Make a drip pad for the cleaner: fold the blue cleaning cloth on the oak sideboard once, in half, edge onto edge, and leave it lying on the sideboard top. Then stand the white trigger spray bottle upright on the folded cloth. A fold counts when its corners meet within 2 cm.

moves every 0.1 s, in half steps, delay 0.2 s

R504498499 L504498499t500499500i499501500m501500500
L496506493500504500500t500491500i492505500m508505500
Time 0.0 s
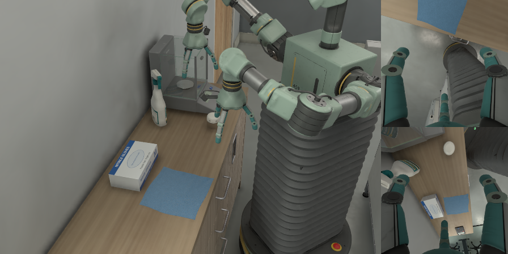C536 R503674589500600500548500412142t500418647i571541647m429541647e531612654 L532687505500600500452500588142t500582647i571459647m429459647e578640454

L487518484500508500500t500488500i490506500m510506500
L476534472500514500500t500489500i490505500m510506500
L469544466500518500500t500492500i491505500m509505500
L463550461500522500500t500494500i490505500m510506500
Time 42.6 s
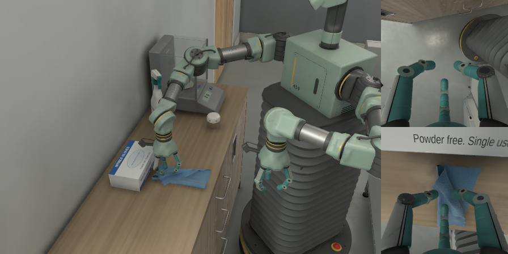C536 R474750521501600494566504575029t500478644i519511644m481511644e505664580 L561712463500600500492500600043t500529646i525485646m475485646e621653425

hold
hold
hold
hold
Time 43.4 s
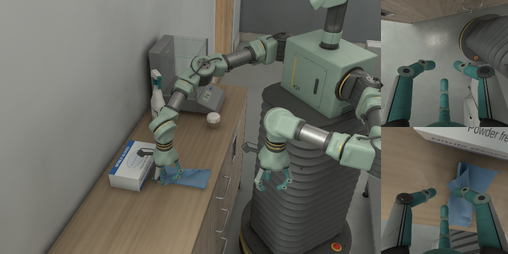C536 R475750511500600500554500584039t500472647i524514646m476514646e510667568 L561712463500600500492500600043t500529646i525485646m475485646e620653425

R493528506500462500500
R499528504500470502500
R503526504500482502500
R503518505
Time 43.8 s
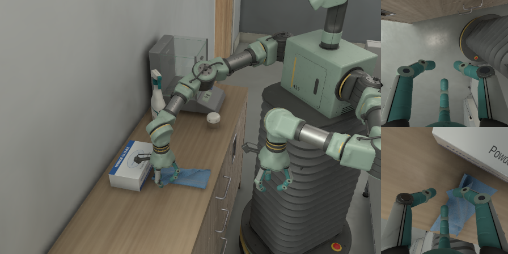C536 R472754511500600499530500595039t500472647i524514646m476514646e512672566 L561712463500600500492500600043t500529646i525485646m475485646e621653425

R503512505
R503506505
hold
hold
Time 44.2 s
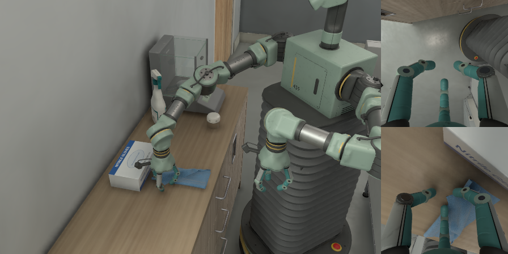C536 R472758511500600500523500597039t500472647i524514646m476514646e513675564 L561712463500600500492500600043t500529646i525485646m475485646e621653425

Rt500504500i497498500m503498500
R503500505t500505500i496498500m504498500
R504502507t500505500
Rt500505500i496498500m504498500
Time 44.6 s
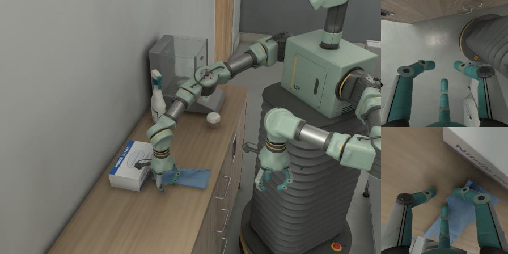C536 R472759511500600500523500597036t500474647i523513646m477513646e513675564 L561712463500600500492500600043t500529646i525485646m475485646e620653425

R504500509t500505500i496498500m504498500
R504500509t500505500
R504500511t500505500i496498500m504498500
R504500511t500505500i496498500
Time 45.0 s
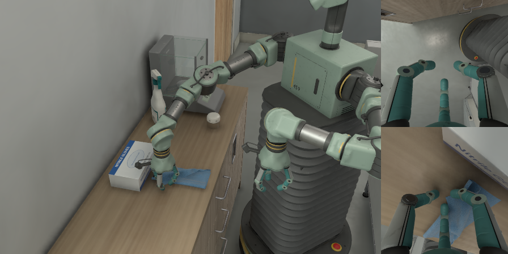C536 R472759512500600499523501597026t500480647i518511646m481511646e513675565 L561712463500600500492500600043t500529646i525485646m475485646e620653425

R504500511t500505500i496498500m504498500
R504500511t500505500i496498500m504498500
R504500511t500505500i496498500
R504500511t500505500i496498500m504498500
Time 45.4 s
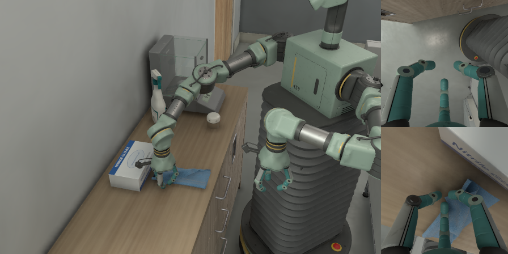C536 R472759512500600499523501597017t500485647i515509646m484509646e512674566 L561712463500600500492500600043t500529646i525485646m475485646e620653425

Rt500505500i496498500m504498500
R504502509t500505500i496498500m504498500
R504500509t500505500i496498500m504498500
Rt500505500i496498500m504498500
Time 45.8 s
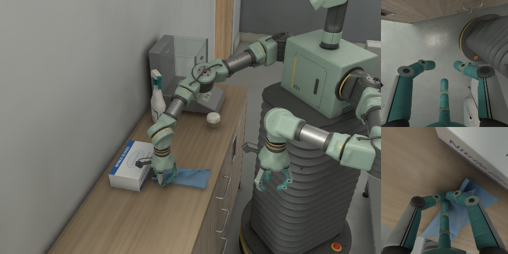C536 R472759513500600499523501597005t500492647i510506646m489506646e511674567 L561712463500600500492500600043t500529646i525485646m475485646e620653425

R504502507t500505500i496497500m504497500
Rt500505500i495497500m505497500
Rt500505499i494496499m506496499
Ri493495498m507495498
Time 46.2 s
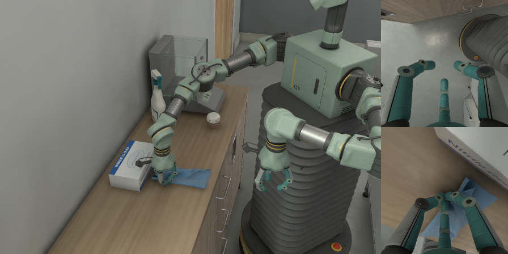C536 R472758513499600499523501597000t500495648i508505648m492505648e511673568 L561712463500600500492500600043t500529646i525485646m475485646e620653425

Ri495497497m505497497
Rt500517490i482489487m518489487
Rt500527481i470482473m530482474
R506504507t500534474i463477462m537478463
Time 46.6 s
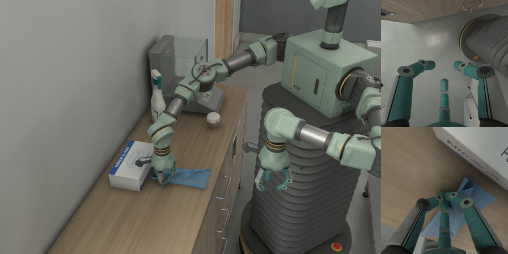C536 R472758514499600499523501597000t500495649i506504648m494504648e511673568 L561712463500600500492500600043t500529646i525485646m475485646e620653425

hold
hold
R506488507496506503500
R506470509495510505500
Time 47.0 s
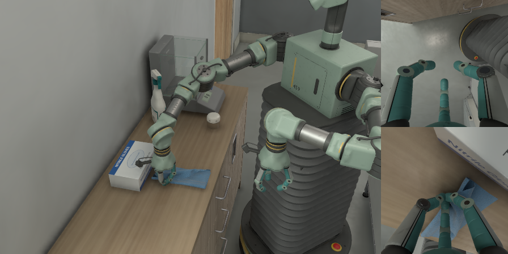C536 R472758513499600499523501597000t500497648i505505648m495505647e511673568 L561712463500600500492500600043t500529646i525485646m475485646e620653425

R503452514492516510500
R500444518492518510500m536477463
R501446526490518512500
R500450533490518512500
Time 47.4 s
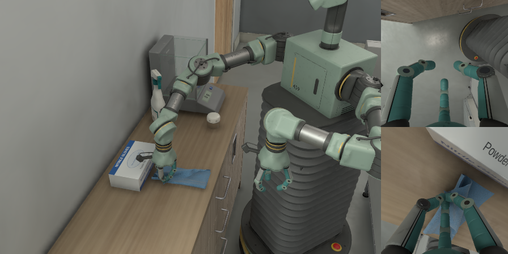C536 R472754515496600496529505596000t500497648i505505648m495505647e508669573 L561712463500600500492500600043t500529646i525485646m475485646e620653425

R500458539490518512500
R498464539491516508500t500499499i498497499m501497499
R500476529495512505500
Ri498497499
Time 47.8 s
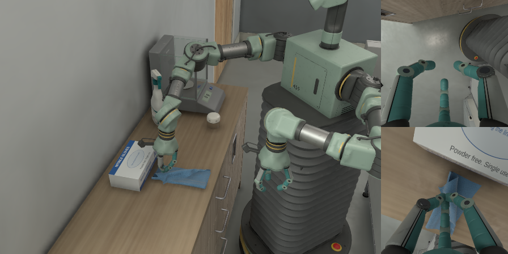C536 R472746520487599492538513591000t500497648i505505648m495505648e504660584 L561712463500600500492500600043t500529646i525485646m475485646e621653425

Rt500509494i489493493m511493493
Rt500509495m511494494
Rt500506496i492496495m508496495
Rt500505498i494497497m506497497
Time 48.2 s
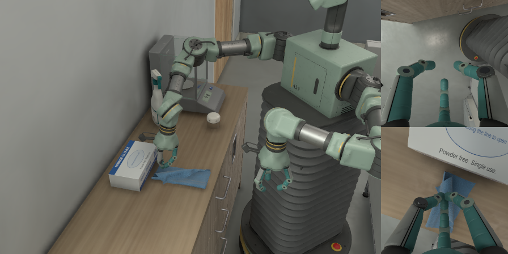C536 R471744522486599491542515590000t500493648i506504648m494504648e503657589 L561712463500600500492500600043t500529646i525485646m475485646e620653425

hold
Rt500505497i494497496
R504502497500506498500t500503497i495498496m505498497
R505508487501516496500t500495498i503502498m497502498
R508514478505528493500t500486499i511507499m489507499
R509516472505534493500t500484500i514508500m487509500
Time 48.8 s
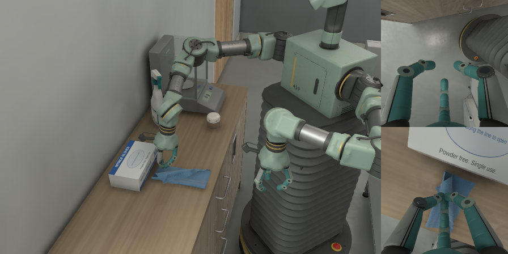C536 R471744522486599491542514589000t500493647i506504647m493504648e503657588 L561712463500600500492500600043t500529646i525485646m475485646e620653425

R509516472505534493500m489507501
R510516471504534491500t500495500i506503500
R511520473504532491500t500499500i502501500m498501500
R509522474505532493500t500501500m500499500
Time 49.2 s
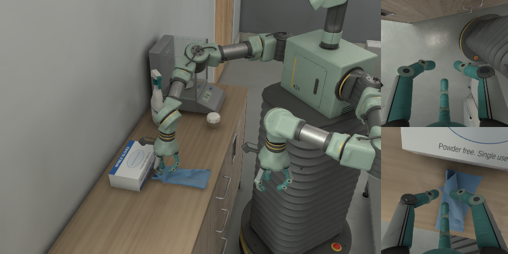C536 R472747518489599496558510581028t500477646i518511647m482511647e505660580 L561712463500600500492500600043t500529646i525485646m475485646e620653425

R508528480503524495500
R506532489502514498500m500499500
R504532501
R500522512
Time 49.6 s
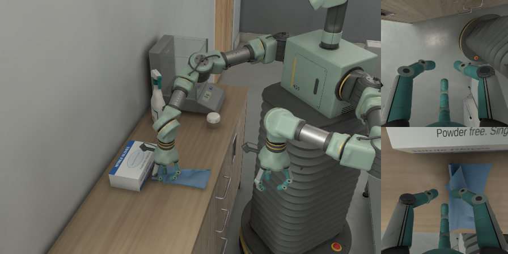C536 R474751513493600500573505568030t500477646i520512646m480512647e509666571 L561712463500600500492500600043t500529646i525485646m475485646e620653425

R499510523500500500500
R498502531
R499498535
R500496539
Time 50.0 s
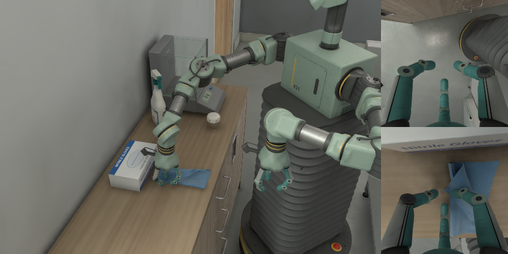C536 R474756513494600501574504567030t500477646i520512646m480511647e509669571 L561712463500600500492500600043t500529646i525485646m475485646e620653425

R498496541
R498498541
R498498539
R499498535
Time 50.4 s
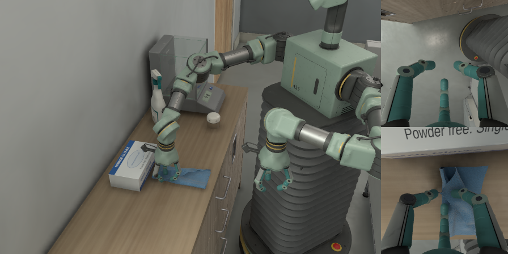C536 R474756519494600501574504567030t500477646i520512646m480511647e507668577 L561712463500600500492500600043t500529646i525485646m475485646e621653425

R499496527
hold
hold
hold
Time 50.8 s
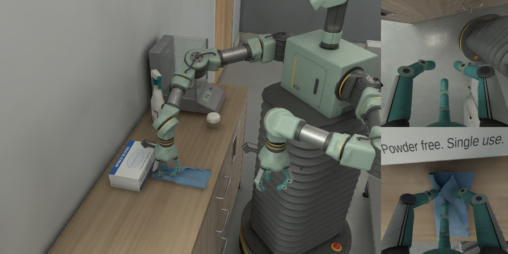C536 R473756525494600501574504567030t500477646i520512646m480511647e505666582 L561712463500600500492500600043t500529646i525485646m475485646e621653425

R502498502
hold
R502498508500500502500t500505500i496497500m505497500
R500498518501498504500
R496498529502498508500t500505500i496497500m505497500
R495498536502498510500t500504500i496498500
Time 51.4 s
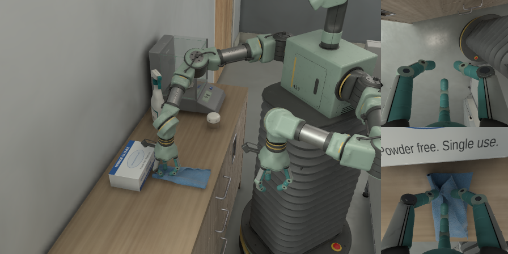C536 R473756526494600501574504567025t500480646i519511647m482510647e504666583 L561712463500600500492500600043t500529646i525485646m475485646e620653425

R495498536502498510500t500509496i488493494m513493493
R495498536502498510500t500519490i476486485m525486484
R497498533504498509500t500518490i477487484m524486483
R497498535504496509500t500493504i507505505m492505505
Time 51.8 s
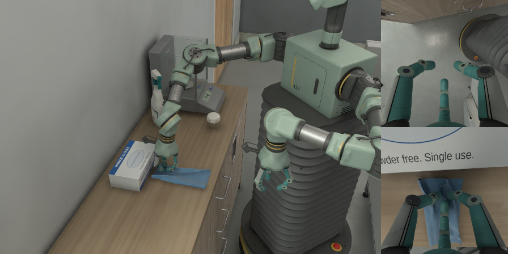C536 R472756532488599502573507568005t500489644i509505644m492505643e503664588 L561712463500600500492500600043t500529646i525485646m475485646e620653425

R498498529502496508500
R498498521
R500498510500500502500
hold
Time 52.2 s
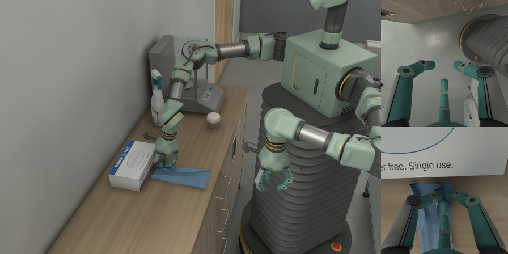C536 R471756537483598503571510570010t500486646i511507646m489506646e502662592 L561712463500600500492500600043t500529646i525485646m475485646e620653425

hold
hold
hold
R500488502t500492500i507504500m493504500
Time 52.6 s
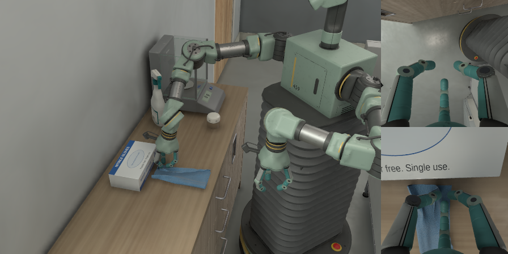C536 R470757538483598504571510569015t500485647i513508647m487507647e502662593 L561712463500600500492500600043t500529646i525485646m475485646e620653425

R502478502500502498500t500486500i513507500m487508500
R504468499497504496500
R507464494497504495500t500493500i507504500
R509468486499504494500
R512474477499504494500
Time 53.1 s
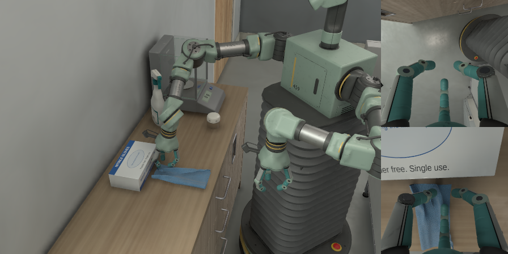C536 R470754537484599503572510569038t500473647i523513647m477513647e502660593 L561712463500600500492500600043t500529646i525485646m475485646e620653425

R516482470499504494500
R518488468499504494500
R517494472499504494500
R514496477
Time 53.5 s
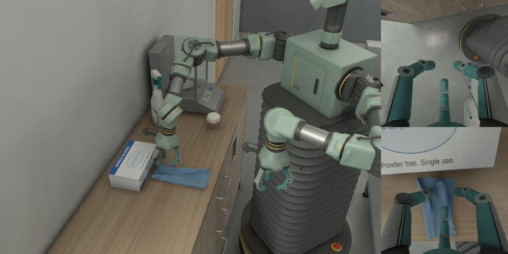C536 R472750535487599503574508567044t500470647i526515647m474515647e502658591 L561712463500600500492500600043t500529646i525485646m475485646e620653425

R508496488
hold
hold
hold
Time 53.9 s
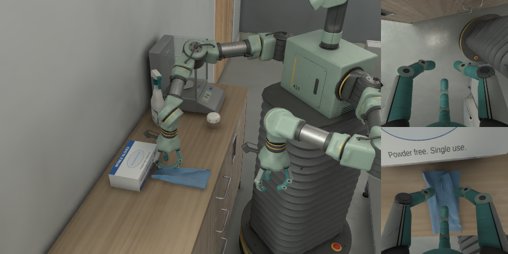C536 R474749529490599503575506565044t500470647i526515647m474515647e503659588 L561712463500600500492500600043t500529646i525485646m475485646e620653425

R505500503500508498500t500496500i503502500m497502500
R509502504497514495500t500488500i511506500m489506500
R513506503497520495500t500486500i513507500m487507500
R513506503497522495500
R513506503497522495500
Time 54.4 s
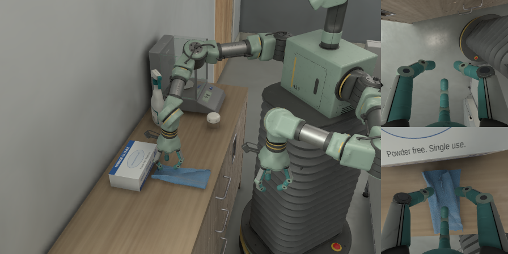C536 R475749529491600503578505563053t500465647i529517647m471517647e503659587 L561712463500600500492500600043t500529646i525485646m475485646e620653425

R511504506497522495500m498501500
R511504506497522495500
R511504506499522494500
R513504503496522493500
